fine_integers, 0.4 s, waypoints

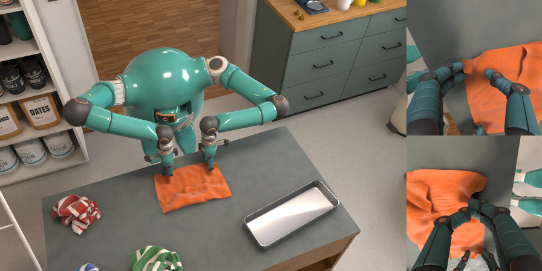R 398 -95 894, -2 0 -100, -100 1 2, 0, tips 0 -3 143, 12 -3 144, -12 0 145. L 402 80 878, 1 0 -100, 98 -18 1, 36, tips 0 27 146, 12 -26 147, -12 -26 147. Base. Camera 1252 -234 2101, -62 21 -76, 33 94 -1
39764,-9550,89422,22027,-22255,-185,0,0,-252,14326,1151,-325,14369,-1152,-48,14543,40167,7958,87802,24109,20103,132,3603,0,2729,14560,1151,-2601,14651,-1152,-2566,14657,0,0,0

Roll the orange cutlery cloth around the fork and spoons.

39765,-9550,89425,22028,-22256,-186,17,0,1452,13296,1152,-1440,13696,-1152,-1567,13705,40175,7955,87292,24114,20098,125,3572,0,2632,14551,1152,-2584,14655,-1152,-2678,14727,13,0,0
